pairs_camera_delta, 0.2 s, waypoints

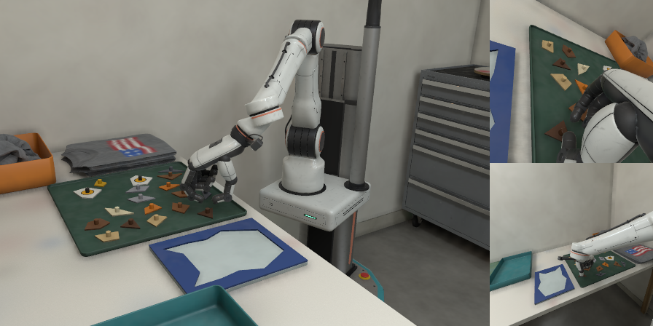R -99 108 1267, -6 94 34, -100 -6 0, 8, tips 24 45 154, 25 88 157, 9 61 105, -14 57 94, -31 55 85. Base. Camera 575, 1 -94 -35

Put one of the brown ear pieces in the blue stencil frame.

position x=+0 y=+5 z=+2 rotation rx=+0.5 ry=-0.1 rz=+0.1 grip=+1 thumb thumb_x=+0 thumb_y=+0 thumb_z=+0 index index_x=+0 index_y=+0 index_z=+0 middle middle_x=+0 middle_y=+0 middle_z=+0 ring ring_x=+0 ring_y=-1 ring_z=+0 little little_x=+0 little_y=+0 little_z=+0
